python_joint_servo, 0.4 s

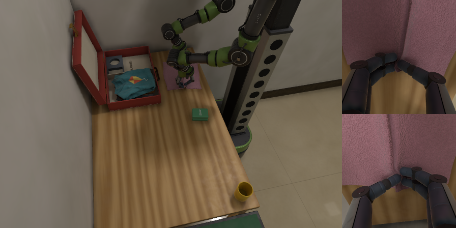R joints -2 -12 84 7 -110 4, 287 -189 16, 2 7 -100, 100 -6 2, 0, tips 0 -5 136, 12 10 141, -12 11 141. L joints -35 -1 72 23 -104 29, 299 10 17, 2 -7 -100, -100 6 -2, 0, tips 0 6 137, 12 -12 142, -12 -11 142. Torso joints 777. Base. Camera 591 953 1050, -13 -58 -80, -98 21 1
right.servo_j([-0.042, -0.210, 1.460, 0.129, -1.920, 0.077])
right.gripper.move(0.000)
right.move_thumb(0.000, -0.005, 0.136)
right.move_index(0.012, 0.010, 0.141)
right.move_middle(-0.012, 0.011, 0.141)
left.servo_j([-0.609, -0.010, 1.265, 0.393, -1.813, 0.508])
left.gripper.move(0.000)
left.move_thumb(0.000, 0.006, 0.137)
left.move_index(0.012, -0.012, 0.142)
left.move_middle(-0.012, -0.011, 0.142)
torso.move(0.777)
base.move(0.000, 0.000, 0.000)

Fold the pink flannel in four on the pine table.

right.servo_j([-0.041, -0.210, 1.461, 0.129, -1.921, 0.076])
right.gripper.move(0.040)
right.move_thumb(0.000, -0.032, 0.148)
right.move_index(0.012, 0.027, 0.148)
right.move_middle(-0.012, 0.027, 0.148)
left.servo_j([-0.608, -0.009, 1.264, 0.393, -1.813, 0.507])
left.gripper.move(0.009)
left.move_thumb(0.000, 0.016, 0.143)
left.move_index(0.012, -0.017, 0.145)
left.move_middle(-0.012, -0.016, 0.145)
